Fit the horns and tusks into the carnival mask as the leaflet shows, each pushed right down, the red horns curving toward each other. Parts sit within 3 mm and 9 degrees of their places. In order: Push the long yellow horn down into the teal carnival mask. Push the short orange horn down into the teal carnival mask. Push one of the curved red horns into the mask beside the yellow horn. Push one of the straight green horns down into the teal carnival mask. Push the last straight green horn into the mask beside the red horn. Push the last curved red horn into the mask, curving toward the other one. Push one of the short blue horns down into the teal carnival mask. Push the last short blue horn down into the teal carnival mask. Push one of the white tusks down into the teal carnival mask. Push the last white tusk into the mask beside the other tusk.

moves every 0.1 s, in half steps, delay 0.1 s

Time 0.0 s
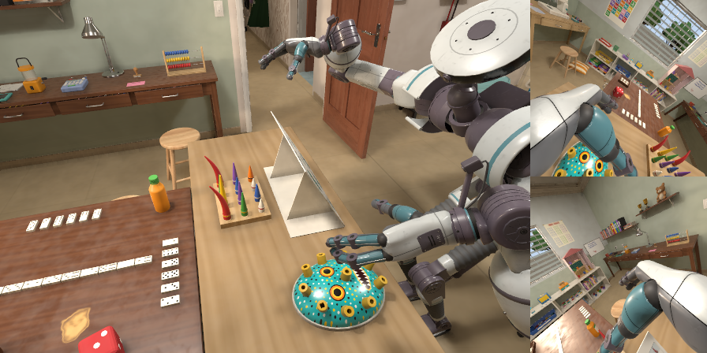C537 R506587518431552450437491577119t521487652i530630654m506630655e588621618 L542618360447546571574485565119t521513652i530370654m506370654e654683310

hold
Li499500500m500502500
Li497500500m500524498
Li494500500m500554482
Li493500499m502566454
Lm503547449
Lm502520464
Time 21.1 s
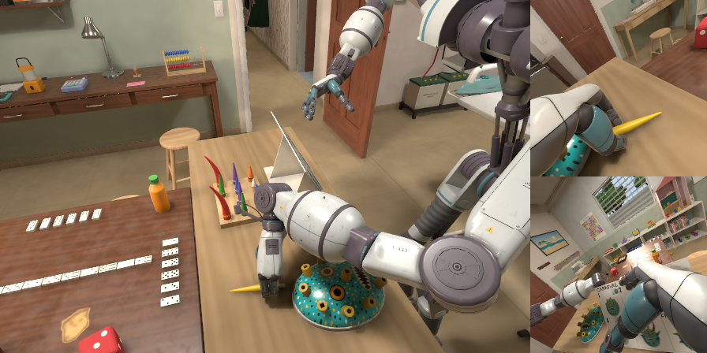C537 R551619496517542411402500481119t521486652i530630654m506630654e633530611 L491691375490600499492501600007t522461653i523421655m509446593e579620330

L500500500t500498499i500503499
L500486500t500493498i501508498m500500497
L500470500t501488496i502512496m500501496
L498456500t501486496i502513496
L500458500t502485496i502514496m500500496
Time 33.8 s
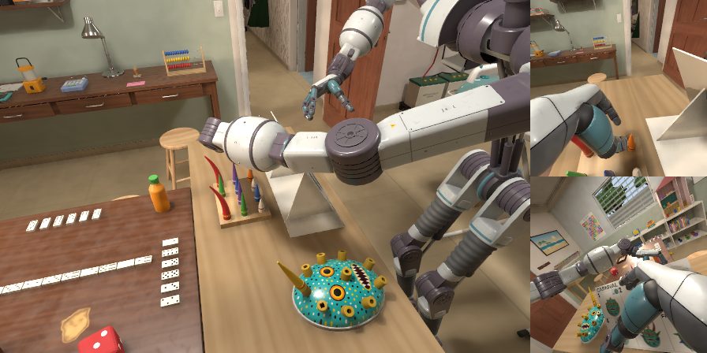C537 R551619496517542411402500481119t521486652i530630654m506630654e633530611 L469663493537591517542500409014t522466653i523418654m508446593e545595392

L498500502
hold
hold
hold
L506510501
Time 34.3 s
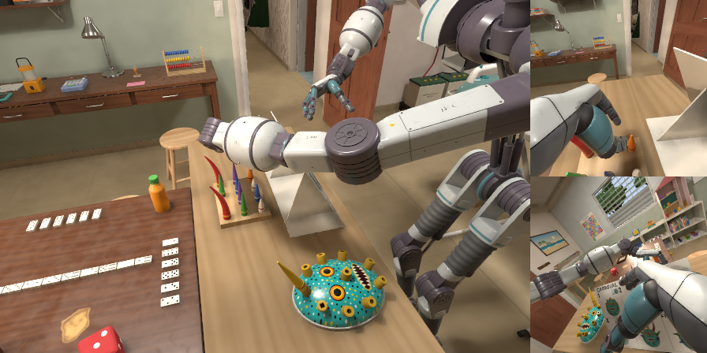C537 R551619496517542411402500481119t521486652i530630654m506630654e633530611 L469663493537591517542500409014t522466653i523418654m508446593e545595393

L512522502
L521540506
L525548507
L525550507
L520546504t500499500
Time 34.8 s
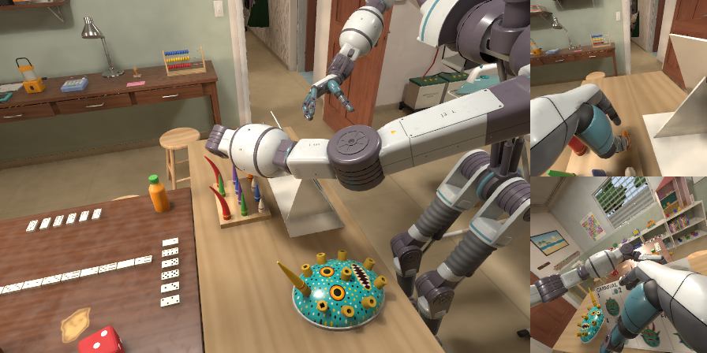C537 R551619496517542411402500481119t521486652i530630654m506630654e633530611 L474673495537591517542500409014t522466653i523418654m508446593e548601392

L512536502t500496500i500503500
L506530501
L500516500i500504500
Lt499497500i500504500
Li500504500
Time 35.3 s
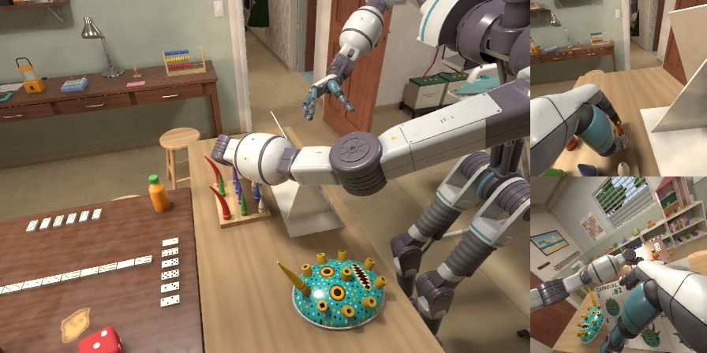C537 R551619496517542411402500481119t521486652i530630654m506630654e633530611 L475679495537591517542500409008t522462653i523422655m508446593e549604394

Lt500497500i501504500
Lt500497500i500504500
Lt500497500i500504500
Lt500499499i500502499
Lt501494498i501507497m501500497
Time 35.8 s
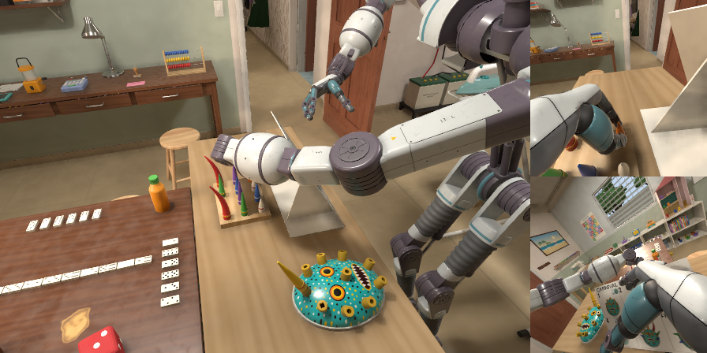C537 R551619496517542411402500481119t521486652i530630654m506630654e633530611 L475679495537591517542500409004t521460653i524426655m508446593e549604394

Lt502488497i502511496m501501496
L500498500t502487496i502511496
L500484500m500500496e494486489
L500466500i502511497m500500496
L498442500m500500496
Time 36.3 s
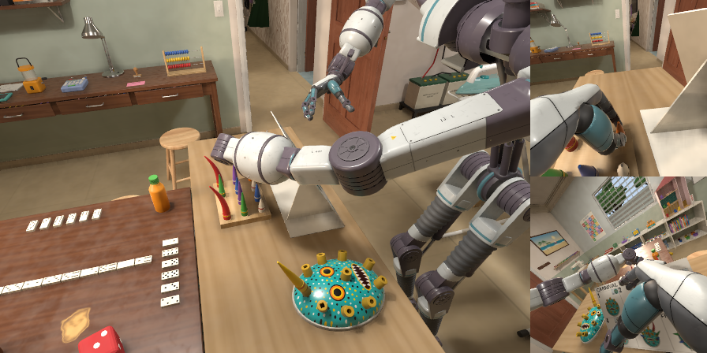C537 R551619496517542411402500481119t521486652i530630654m506630654e633530611 L475676495537591517542500409001t521458652i524427654m509446587e548602392

L500428498m500500496
L500406498e481456463
L499392496500498500500t502489497i501512496m500500496e480446459
L502394482500494500500e484446441
L506408462500488498500m500499497e490454420
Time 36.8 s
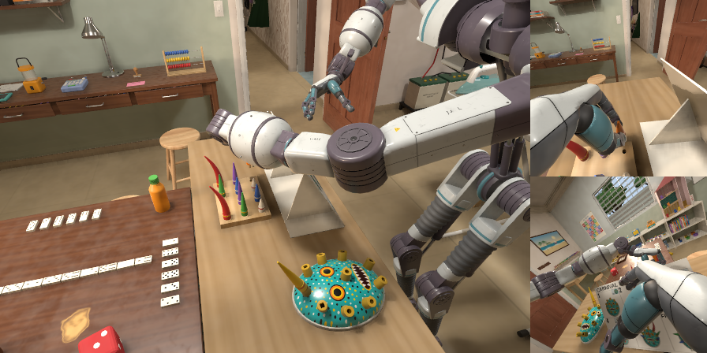C537 R551619497517542411402500481119t521486652i530630654m506630654e633530611 L475652494536592518544500410001t521458652i524427654m509446581e544591381

L510430435502478498500e500464390
L510446412502470498500e513468368
L512464392502464500500e526470354
L516478385502462500500e534470354
L519484381502462500500e543468360
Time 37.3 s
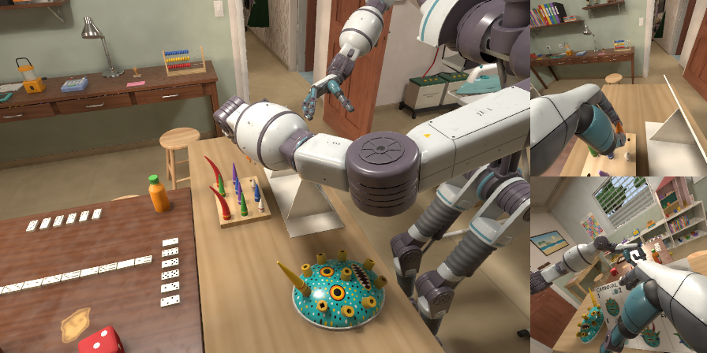C537 R551619496517542411402500481119t521486652i530630654m506630654e633530611 L479640472529592527566501425002t521458652i524427654m509445579e549582348

L518482383502462498500e548464369
L522484384500460498500
L528490385500460500500
L534490387500462500500
L540494388502464500500
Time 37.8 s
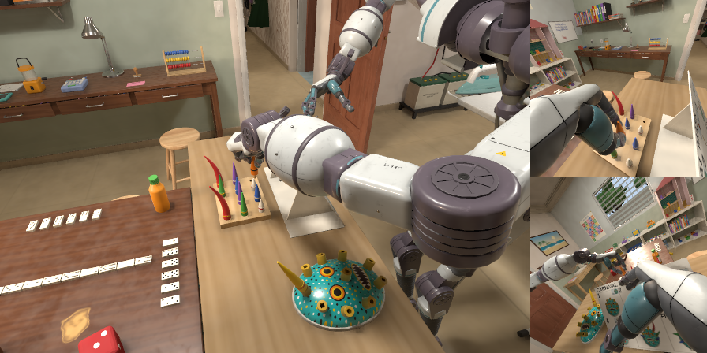C537 R551619497517542411402500481119t521486652i530630654m506630654e633530611 L485636443517592537588503452002t521458652i524427654m509445579e564574317

L547500391500464500500e581498405
L553502394500464500500e586502412
L558504400500466500500e591506417
L565510403500468498500e596514422
L571514406500470498500e599516429
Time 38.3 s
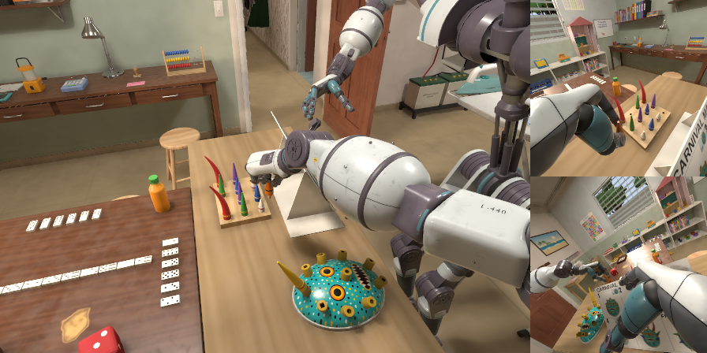C537 R551619496517542411402500481119t521486652i530630654m506630654e633530611 L499637417504591541598504482002t521458652i524427654m509445579e588576295

L576516410500472500500e601514435
L579520414500474500500e604512440
L583522417500474500500e605508446
L582522419500474498500e606502451
L582522419500474498500e609496455
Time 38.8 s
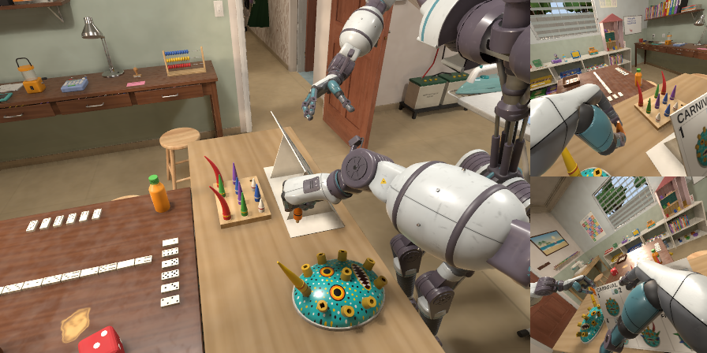C537 R551619496517542411402500481119t521486652i530630654m506630654e633530611 L520641396493590542600505506002t521458652i524427654m509445579e616578280

L582522419498474500500e611490460
L582522419498474500500e609484466
L580522421500474500500e606478471
L575520426500476500500
L559520443500482498500
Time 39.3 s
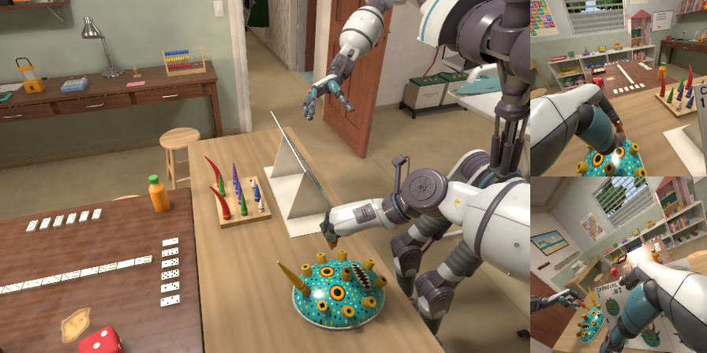C537 R551619496517542411402500481119t521486652i530630654m506630654e633530611 L542647374482590539595506530002t521458652i524427654m509445579e644574272

L541522461500488498500
L519530479
L506534493
L498524500498498500500
hold
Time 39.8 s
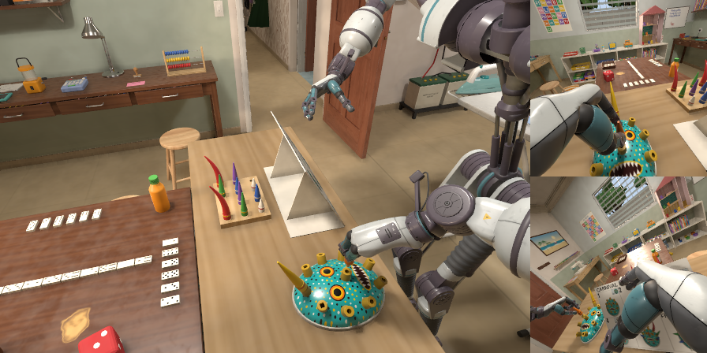C537 R551619496517542411402500481119t521486652i530630654m506630654e633530611 L546653371481590538594505534002t521458652i524427654m509445579e650574272

hold
hold
hold
L504510499500500502500
L507518497499500506500
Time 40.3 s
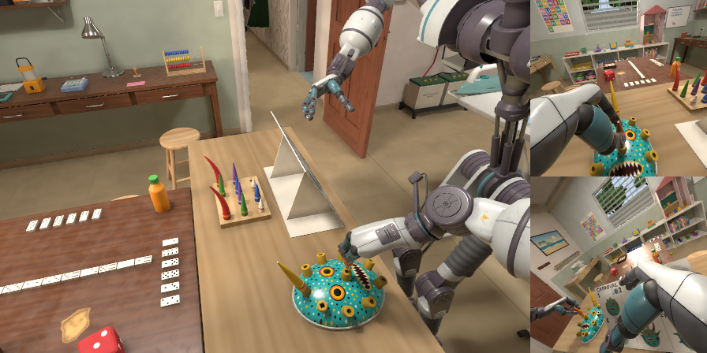C537 R551619496517542411402500481119t521486652i530630654m506630654e633530611 L546653371480590538594506535002t521458652i524427654m509445579e650574272

L505520497
L500514498
L500512500
L500512500
L500508500
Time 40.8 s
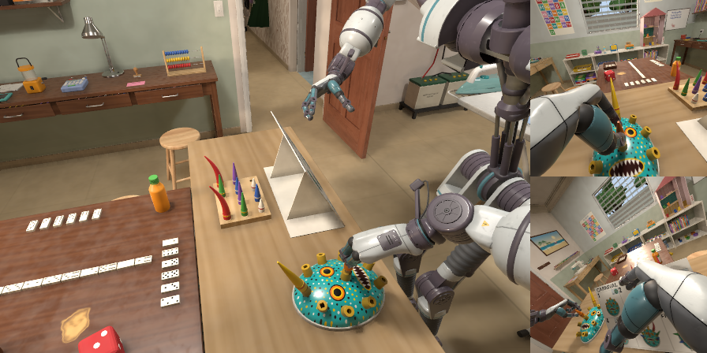C537 R551619496517542411402500481119t521486652i530630654m506630654e633530611 L546657370478590537594508535002t521458652i524427654m509445579e650576272

hold
L500500500
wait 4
L500500498
hold
hold
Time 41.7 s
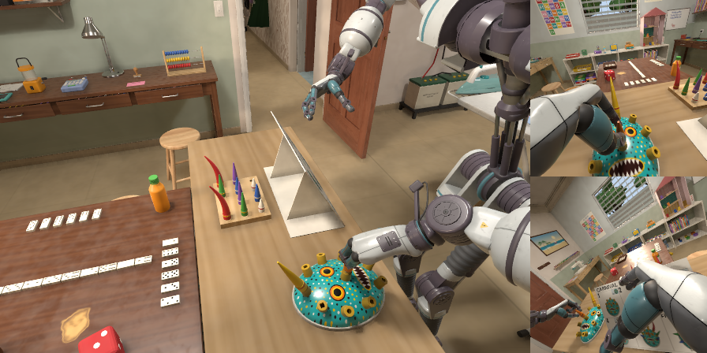C537 R551619496517542411402500481119t521486652i530630654m506630654e633530611 L546658370478590537593508535002t521458652i524427654m509445579e651576272

Lt503489498m500499499
hold
L500502500
L500508500
L498514500
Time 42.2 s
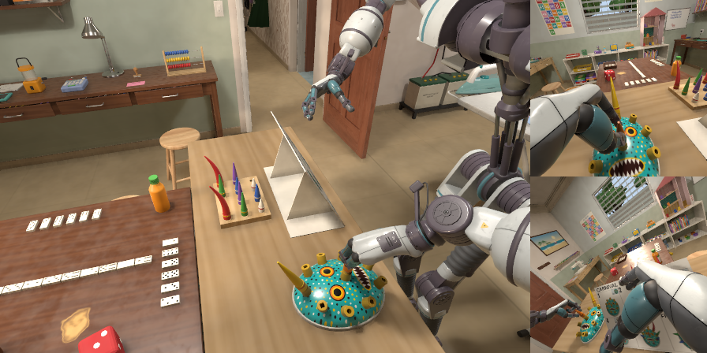C537 R551619496517542411402500481119t521486652i530630654m506630654e633530611 L546658370478590537593508535003t522458653i524427654m509444579e650576272

L498518500
L498514500t501494498i501506498
L500508500t499500500i500501500
Lt500501500i500499500
hold
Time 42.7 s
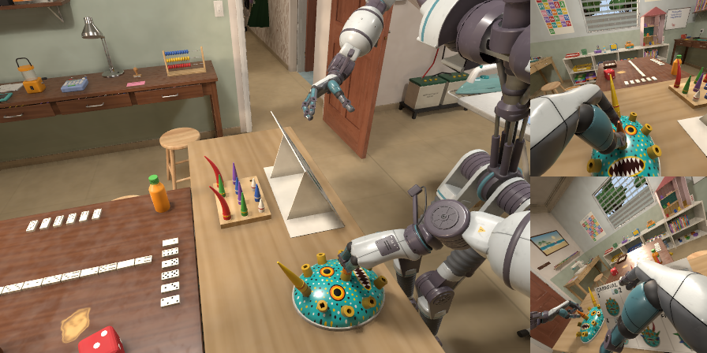C537 R551619496517542411402500481119t521486652i530630654m506630654e633530611 L546661370478590538593508535004t522459653i524426655m509444579e650577272

Lt500501500i500499500
hold
Lt500505500i499495500m500500501
Lt500507500i499493500m500500502
Lt500505500m500502509
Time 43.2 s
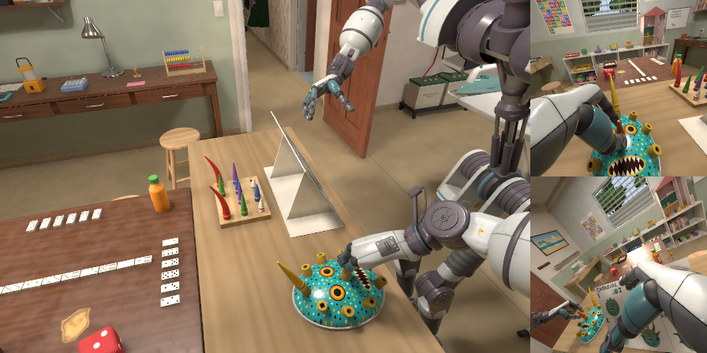C537 R551619496517542411402500481119t521486652i530630654m506630654e633530611 L546661370478590537593508535012t521464653i523420655m509444579e650577272

Lm500501505
Lm500501508
Lm499500506
L499490504m499500507
L498476508m500500503
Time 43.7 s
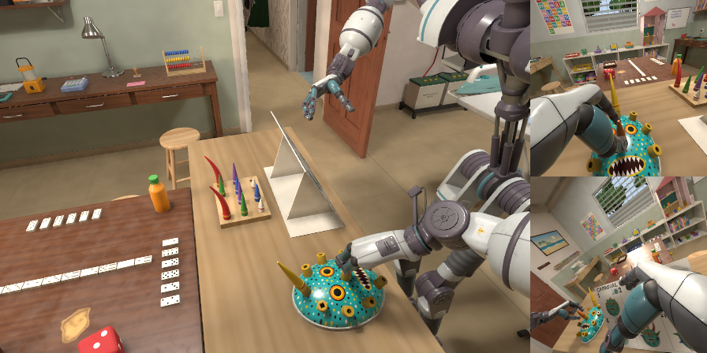C537 R551619496517542411402500481119t521486652i530630654m506630654e633530611 L546660370478590538593508535015t521467653i523417655m508446592e650577272

L493460515t500503500i499497500m500500502
L489452524e480490500
L477458532502500498500i500498500
L459474539
L441498547503498496500
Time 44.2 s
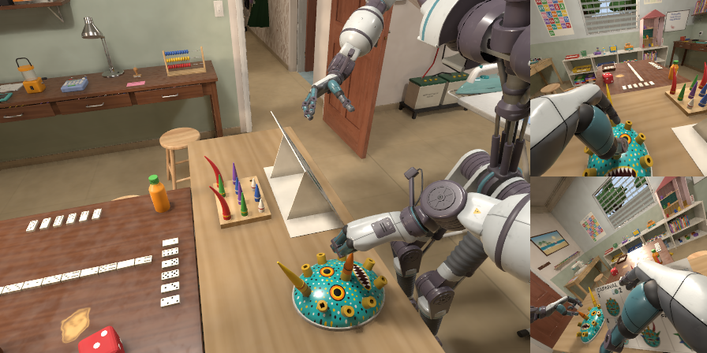C537 R551619496517542411402500481119t521486652i530630654m506630654e633530611 L541651376479590538593507535019t521470653i523415655m508446593e643577273

L425512556505498497500
L414520562505498495500e394548539
L409522565505498497500e393546545
L409520565505496497500e396544550
L411522565505496497500e405542554
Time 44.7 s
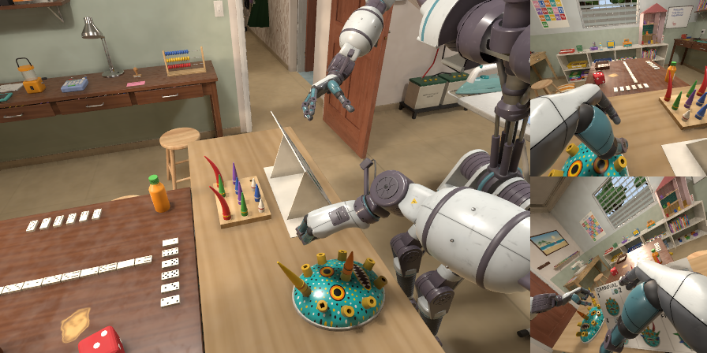C537 R551619496517542411402500481119t521486652i530630654m506630654e633530611 L520655391481589542593502537019t521470653i523415655m508446593e617589283

L411520565507496497500e408538559
L411520563507496497500e414534562
L411524563505496497500e418532563
L409522563505498497500e421530567
L411522565505498497500e424528570
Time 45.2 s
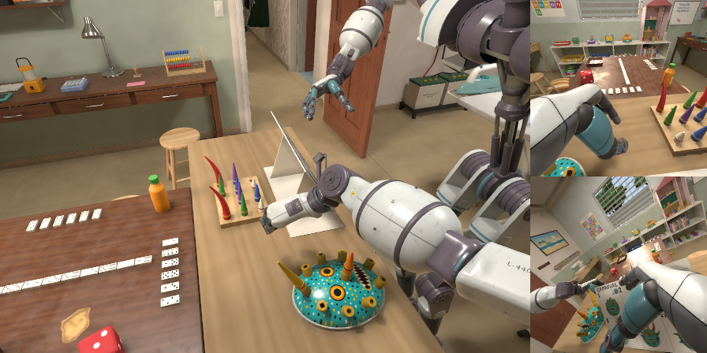C537 R551619496517542411402500481119t521486652i530630654m506630654e633530611 L496661407484587546592497539019t521470653i523415655m508446593e594597298

L411524563505496497500e428526573
L411522563504496499500e431522576
L411522563504496499500e435520576
L414522562505496497500e439518577
L416522558507496497500e445516578
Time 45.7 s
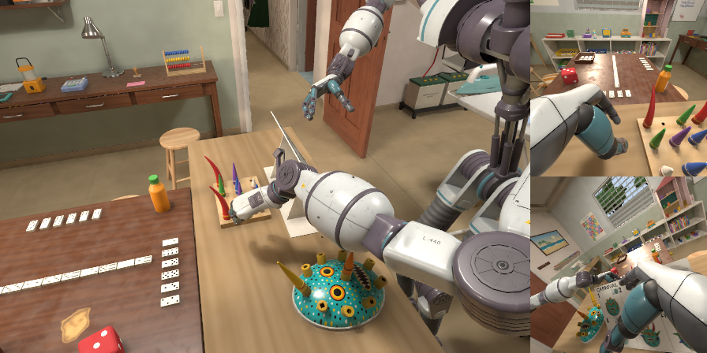C537 R551619496517542411402500481119t521486652i530630654m506630654e633530611 L473666423486586550591491541019t521470653i523415655m508446593e576602317

L429518548e456512566
L448512536502498500500
L471508521502498500500
L487502505
hold
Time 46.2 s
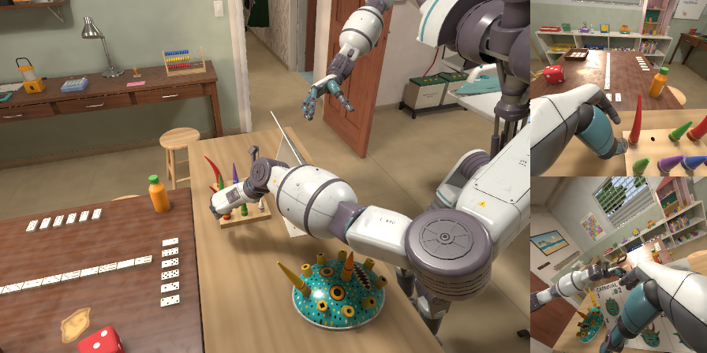C537 R551619497517542411402500481119t521486652i530630654m506630654e633530611 L461669432486584552590489542019t521470653i523415655m508446593e568604328

hold
hold
L496506509
L494512519
L489520534
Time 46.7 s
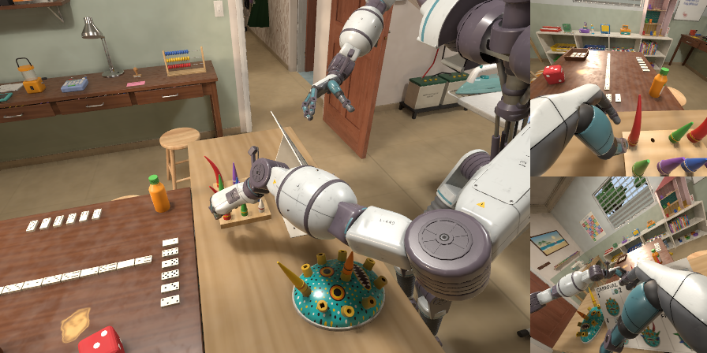C537 R551619496517542411402500481119t521486652i530630654m506630654e633530611 L460671434486584552590489542019t521470653i523415655m508446593e568605330

L485524542
L487528542e483512543
L490528531t500498500i500502500
L495524515t500494500i500505500
L501524506i500505500
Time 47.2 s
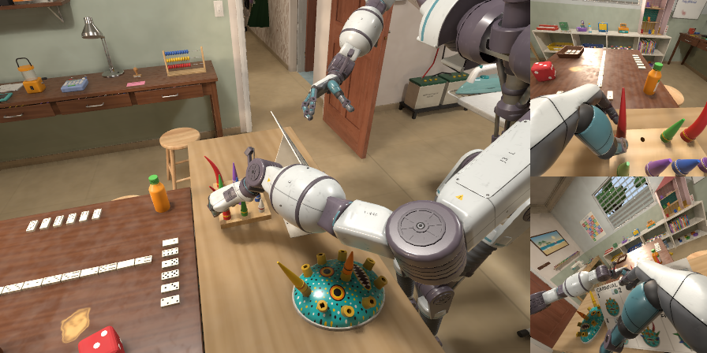C537 R551619497517542411402500481119t521486652i530630654m506630654e633530611 L458677441486584552590489542016t521468653i523417655m508446593e565609338

L500514500t500495500i500505500
L498504500t500497499i500504499
Lt501500500i500501500
Lt500498499i500503499
Lt500493498i501508498m500500497
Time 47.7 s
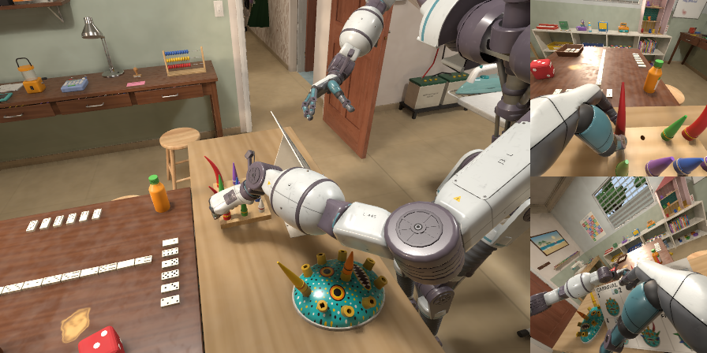C537 R551619496517542411402500481119t521486652i530630654m506630654e633530611 L458678441486584552590490542009t522463653i523421655m508446593e565610339

Lt501488497i502513496m500501496
Lt501488497i502513496m500500496
L500498500m500500496
L500484500m500500496
L500468500t502488497m500500496
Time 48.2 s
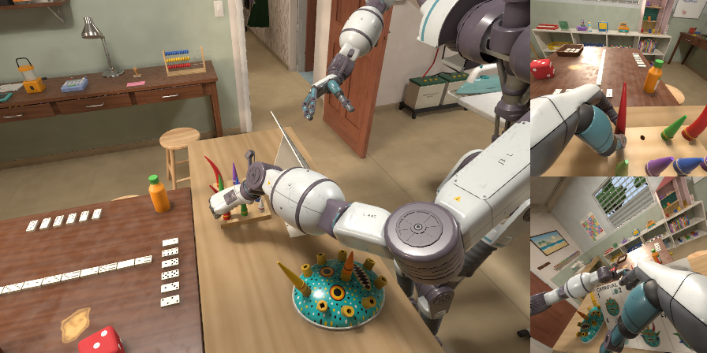C537 R551619496517542411402500481119t521486652i530630654m506630654e633530611 L458677441485584552590490542006t521461652i524424654m509446586e565610339

L500450498i502511497m500500496e492474488
L501444494500502500500e492468482
L500446482502508500500m500500496e498466469
L499456463504514501500e507468455
L497456438507524504500e521460431
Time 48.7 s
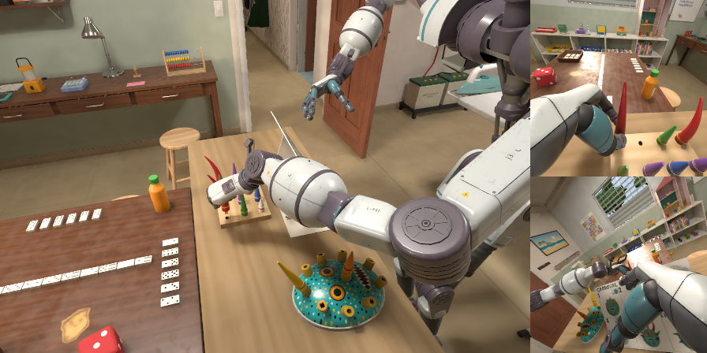C537 R551619497517542411402500481119t521486652i530630654m506630654e633530611 L458664437488583554593490536006t521461652i524423654m509446581e565602332

L499454418511532504500m500499498e527450418
L499452406513536505500e532438415
L500450404513536505500e528432422
L498454410511534504500
L497460418512532502500
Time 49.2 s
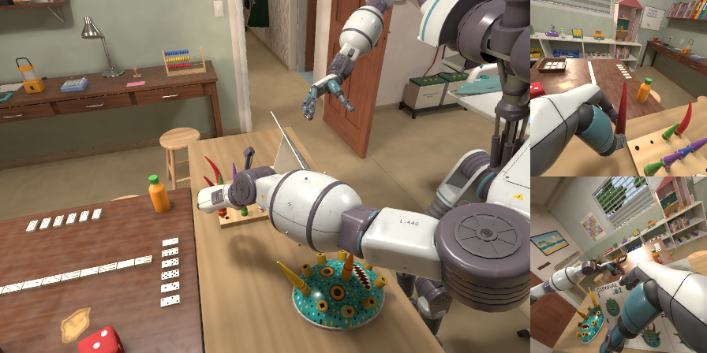C537 R551619496517542411402500481119t521486652i530630654m506630654e633530611 L459652415502578563600492506006t521461652i524423654m509445579e572588313

L498460422512532502500
L500460420511530504500
L506462420511532504500e541550480
L514464413513534505500
L522470406515536505500
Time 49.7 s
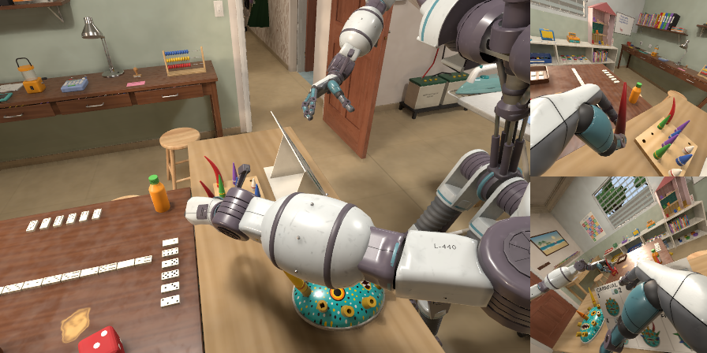C537 R551619496517542411402500481119t521486652i530630654m506630654e633530611 L461643397515573566598496481006t521461652i524423654m509445579e581592306

L527472401515538505500
L534478405513538505500
L544486405513538505500t503489497m500499500e513512495
L553492405513538505500e512506492
L558498406512538502500e512506492
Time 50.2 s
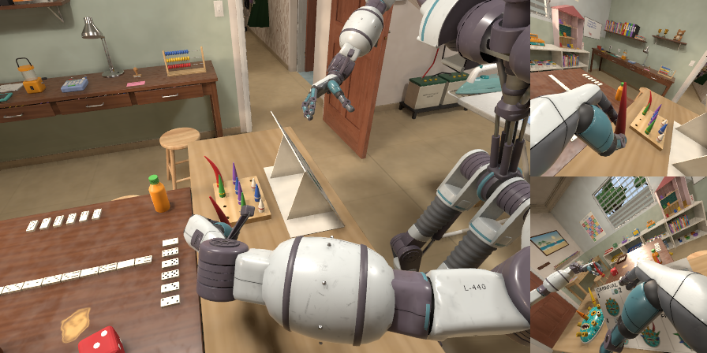C537 R551619496517542411402500481119t521486652i530630654m506630654e633530611 L472638373532568566587505452007t522461652i524423654m509444579e587597303

L566506410512536502500e511508494
L571512415512534502500e514506493
L572512417512534502500e514504491
L576518420510534502500e512506490
L578520420510532502500e514506491
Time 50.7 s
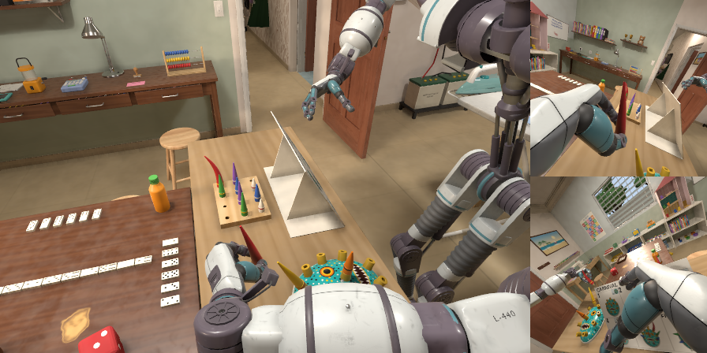C537 R551619496517542411402500481119t521486652i530630654m506630654e633530611 L493641350549563560568515428007t522461652i524423654m509444579e592599300

L576516422510532502500
L577520426508532502500
L571528441508528502500
L565534460506522501500
L557546489504516499500
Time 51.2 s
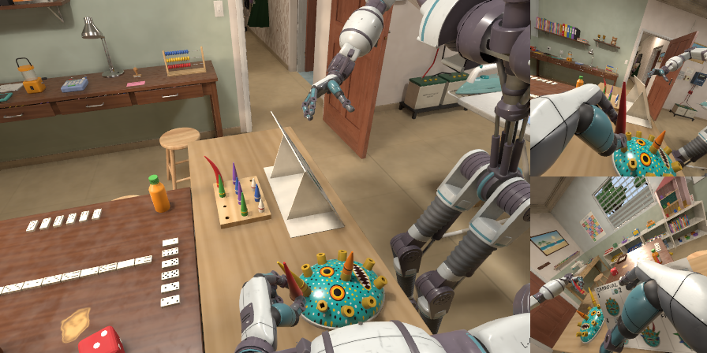C537 R551619496517542411402500481119t521486652i530630654m506630654e633530611 L510646336559562553552522417007t522461652i524423654m509444579e597601298

L549554510502510498500e524518495
L544560525500506498500
L537554530
L529546528
L520534521
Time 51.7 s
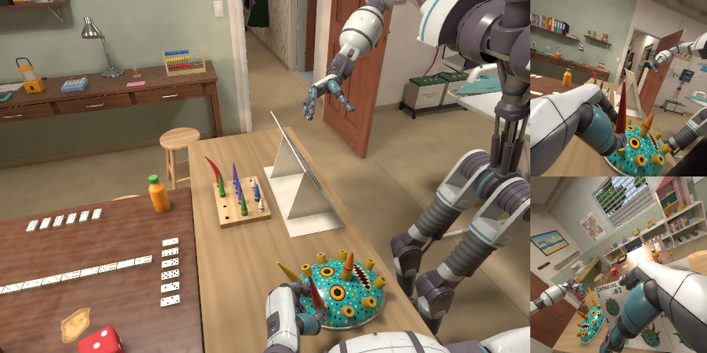C537 R551619496517542411402500481119t521486652i530630654m506630654e633530611 L521659341562561550548522415007t522461652i524423654m509444579e603606297

L510518510
L503506505
hold
hold
L500504502498498498500
L501508504497494495500
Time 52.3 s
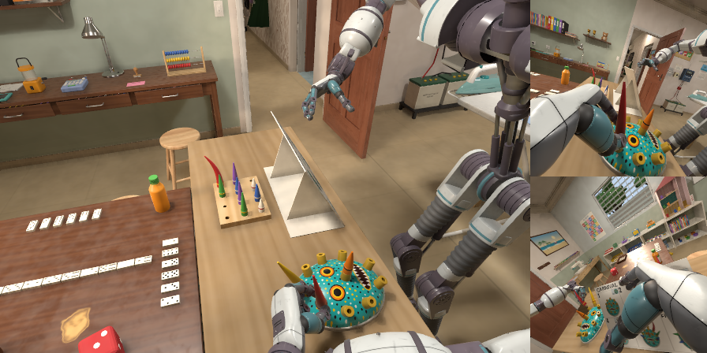C537 R551619496517542411402500481119t521486652i530630654m506630654e633530611 L522661343562561550548522415007t522461652i524423654m509444579e604607297

L501512504497492493500
L502510502497492493500
L501510504
L501510504498498498500
L501512506
